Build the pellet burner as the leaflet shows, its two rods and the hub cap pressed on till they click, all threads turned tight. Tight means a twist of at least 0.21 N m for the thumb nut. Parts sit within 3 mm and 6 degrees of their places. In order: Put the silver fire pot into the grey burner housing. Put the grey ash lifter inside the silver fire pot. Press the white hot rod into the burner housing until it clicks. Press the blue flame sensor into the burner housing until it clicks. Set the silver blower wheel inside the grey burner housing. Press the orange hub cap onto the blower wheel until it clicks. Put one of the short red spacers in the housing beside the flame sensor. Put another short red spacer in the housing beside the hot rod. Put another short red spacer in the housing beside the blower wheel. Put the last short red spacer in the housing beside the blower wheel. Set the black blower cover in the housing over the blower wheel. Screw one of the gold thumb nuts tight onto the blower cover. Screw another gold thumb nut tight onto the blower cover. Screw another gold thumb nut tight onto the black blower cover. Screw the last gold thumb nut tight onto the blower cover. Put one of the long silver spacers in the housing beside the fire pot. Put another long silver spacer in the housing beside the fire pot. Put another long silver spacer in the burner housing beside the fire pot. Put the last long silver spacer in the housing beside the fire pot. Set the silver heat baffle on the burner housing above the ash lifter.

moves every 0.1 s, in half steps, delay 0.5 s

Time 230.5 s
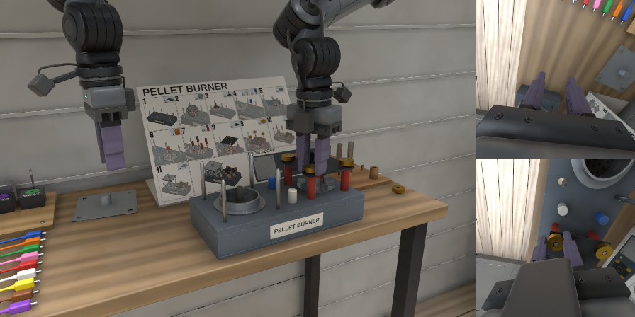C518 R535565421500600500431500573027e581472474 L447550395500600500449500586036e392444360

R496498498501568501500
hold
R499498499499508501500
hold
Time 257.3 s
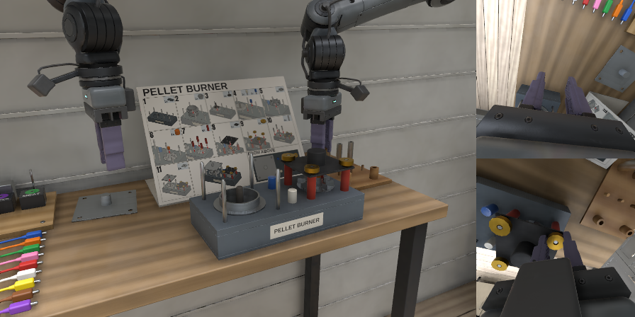C518 R546564449501600499565500576027e612472470 L447550395500600500449500586036e392444360

R500500500500382500500
R501500499500382500500e490480512
R500500500500382500500
R499500501500384500500
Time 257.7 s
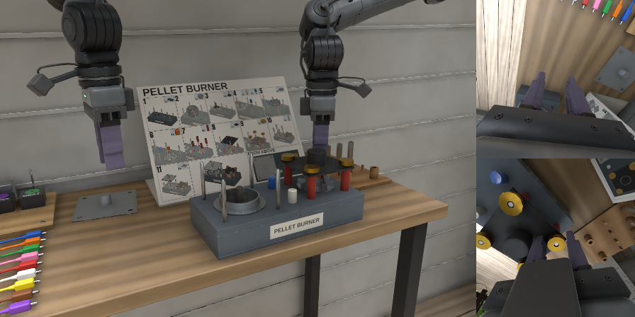C518 R545564450500600500512500599037e610470472 L446550395500600500449500586036e392444360

R500500500500382500500
R500500500500382500500e486478511
R500500500500382500500
R500500500500382500500
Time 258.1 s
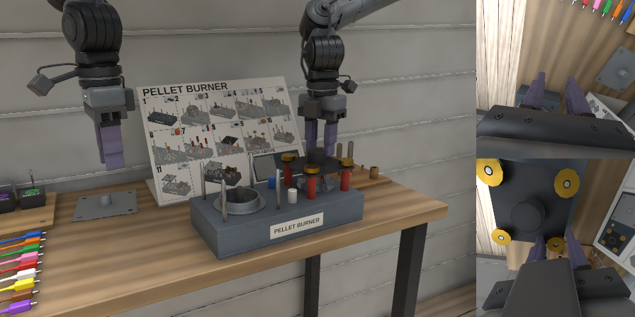C518 R545564449500600500422500563037e608466475 L446550395500600500449500586036e392444360

R500500500500384500500
R500498500500384500500e481474512
R500500500500382500500
R500500500500382500500
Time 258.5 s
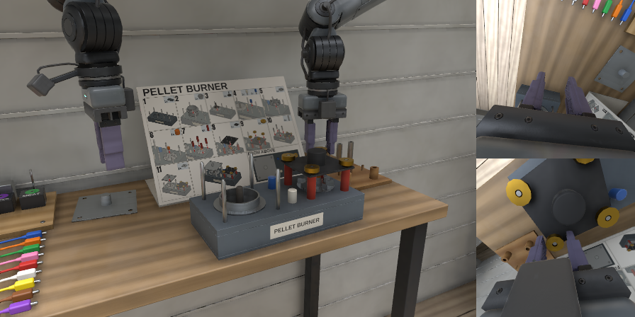C518 R545564450500600500402500478037e605462477 L446550395500600500449500586036e392444360

R500500500500382500500
R500500500500382500500
R500500500500382500500e491486505
R500500500500382500482
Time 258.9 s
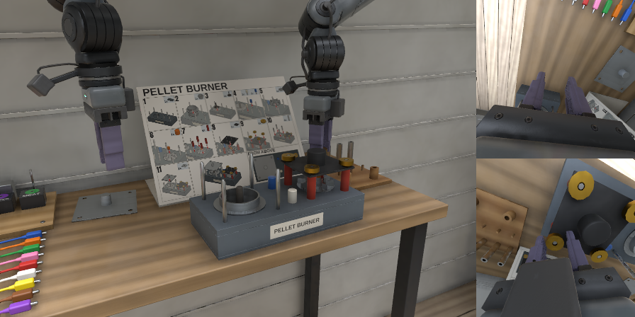C518 R545564450500600500456500410037e602457479 L446550395500600500449500586036e392444360

R501500499500382500500
R500498500500390500500
R500500500500432500500
hold
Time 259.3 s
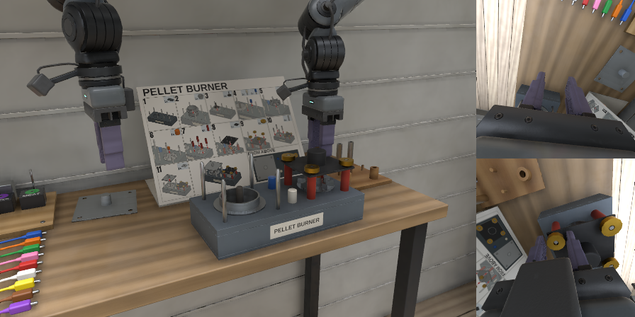C518 R545564450500600500543500410037e598453481 L446550395500600500449500586036e392444360

R496500501500498500500
hold
hold
hold
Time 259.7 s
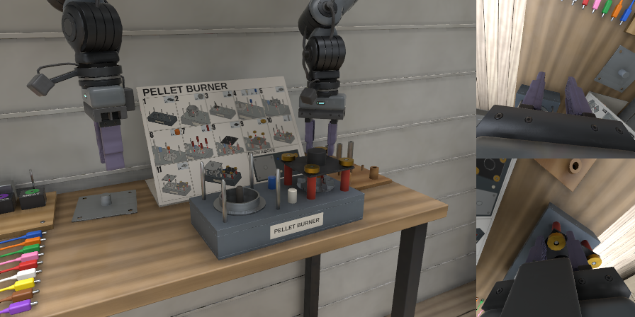C518 R545564450499600500597501475037e595449482 L446550395500600500449500586036e392444360

R496500501500550500500
R496500501500600500500
R496500501501618501500
R496500501501618501500
R497500500500618500500
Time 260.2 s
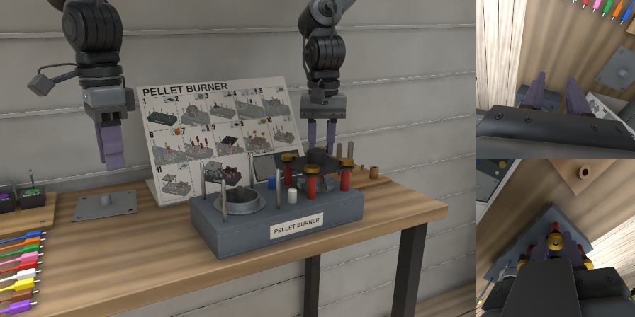C518 R545564449500600500599500485029e594448483 L446550395500600500449500586036e392444360

R497500500501618501500
R497500500501620501500
R497500500500620500500
R497500500500618500500e514518492
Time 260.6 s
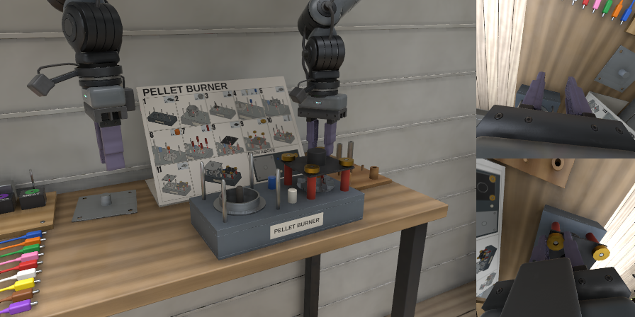C518 R545564450500600500581500442029e598452481 L446550395500600500449500586036e392444360

R497500500501618501500
R499500499501618501500
R497500497500620500500
R497500497499620501500e510518490
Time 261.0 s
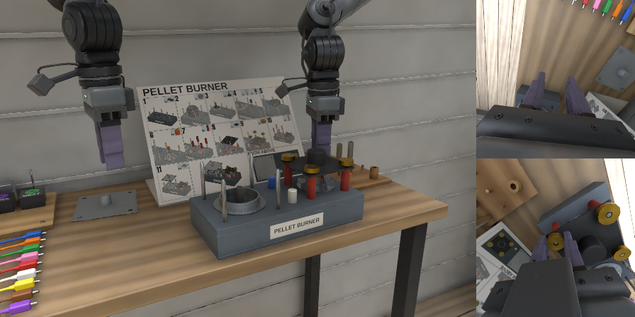C518 R545564450500600500496500400029e602458479 L446550396500600500449500586036e392444360

R497500497500618500500
R497500497500618500500
R496500498499618501500
R494500497500618503500e512516489
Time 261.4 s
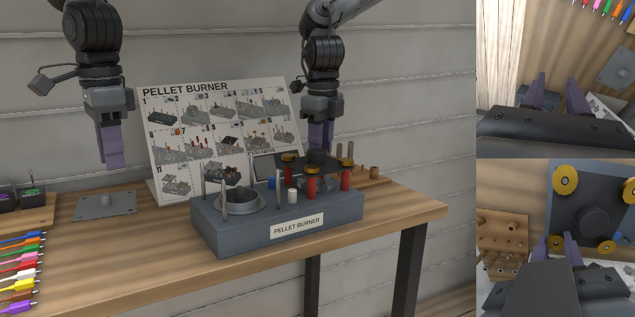C518 R545564450500600500420501440029e606462477 L446550396500600500449500586036e392444360

R494500497501618501500
R494500497500620500500
R496500498499620501500
R497500500500618503500e509512489
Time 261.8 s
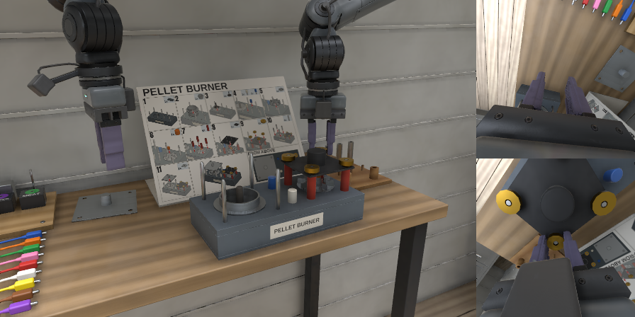C518 R546564450501600500403501525028e608467475 L446550396500600500449500586036e392444360

R497500500500618500500e497496503
R499500499500618500500
R499500499500616500500e506508495
R499500499500616500500
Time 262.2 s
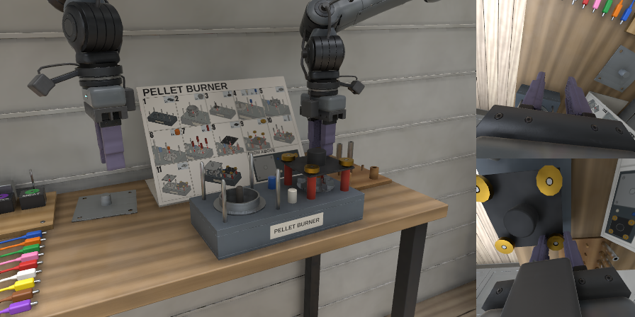C518 R545564450501600500458500591028e610470472 L446550396500600500449500586036e392444360

R497500497500608500500
R497500497500568500500
hold
hold
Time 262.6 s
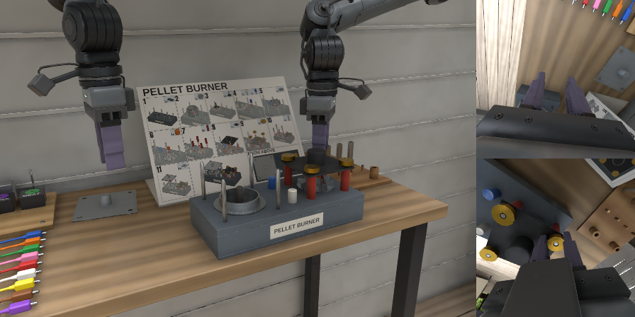C518 R545564450500600500545500589027e611472471 L446550396500600500449500586036e392444360

hold
R499500499500500500500
hold
hold
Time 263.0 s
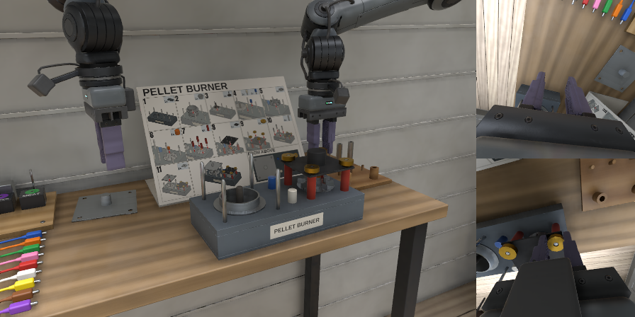C518 R545564450500600500593500537027e613474469 L447550396500600500449500586036e392444360

hold
R500500500500500500500
hold
hold
hold
R500500500500500500510
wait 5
R499500499500488500500
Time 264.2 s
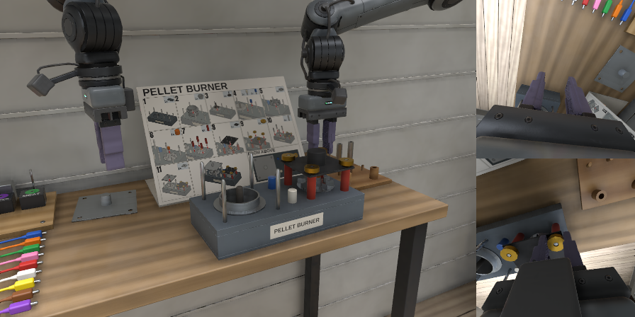C518 R545564450500600500594500535027e613474469 L446550395500600500449500586036e392444360

R499500499500444500500
R497500497500402500500
R499500499500386500500e493484513
R500500500500384500500
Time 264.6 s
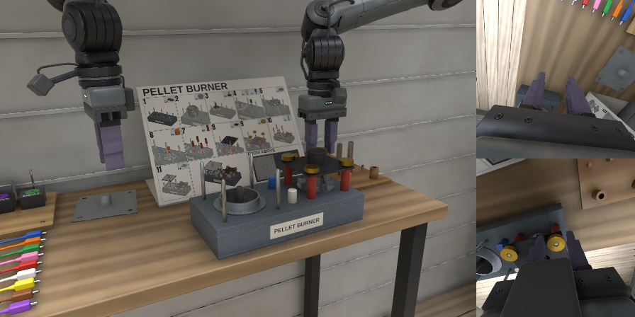C518 R545564450500600500594500535037e613474469 L446550395500600500449500586036e392444360

R499500501500384500500
R499500499500384500500e490482512
R500500500500384500500
R501500501500384500500
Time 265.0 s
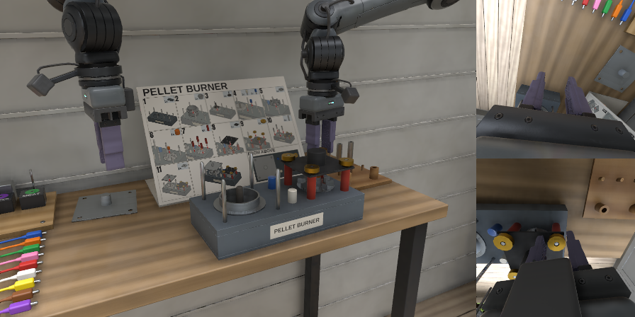C518 R545564450500600500573500568037e612473470 L446550395500600500449500586036e392444360

R500500500500384500500
R500498500500384500500e490480512
R500500500500384500500
R500500500500384500500
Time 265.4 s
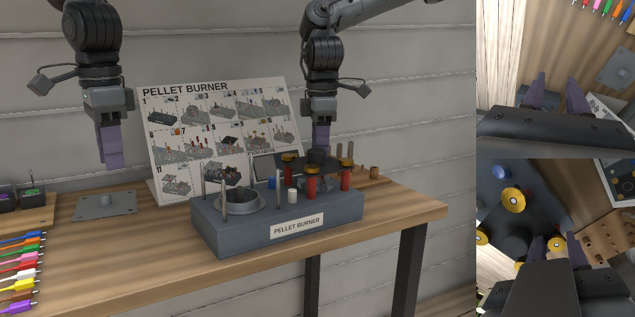C518 R545565450500600500504500600037e610470473 L446550395500600500449500586036e392444360

R499500499500384500500e484478512
R500500500500382500500
R501500501500384500500
R501500499500384500500
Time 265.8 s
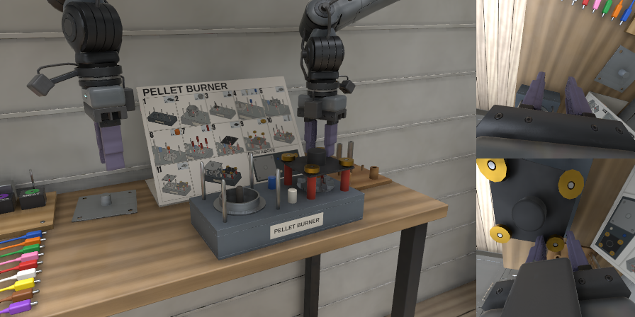C518 R545564450500600500419500558037e608466475 L446550395500600500449500586036e392444360

R500500500500384500500
R499500501500384500500e478474512
R499500501500384500500
R500498500500384500500
